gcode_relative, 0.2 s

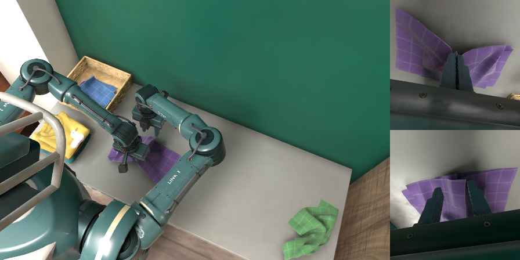R 468 -67 858, -6 0 -100, 2 -100 0, 40. L 350 -67 852, 7 0 -100, -1 100 0, 2. Base. Camera -15 -396 1911, 46 15 -88, 39 -92 5

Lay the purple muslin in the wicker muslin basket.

T1 G91 G1 X-1.4 Y-0.5 Z-11.8 A0.0 B0.2 C0.0 S43.5
T2 G91 G1 X0.0 Y0.0 Z0.0 A0.0 B0.0 C0.0 S0.0
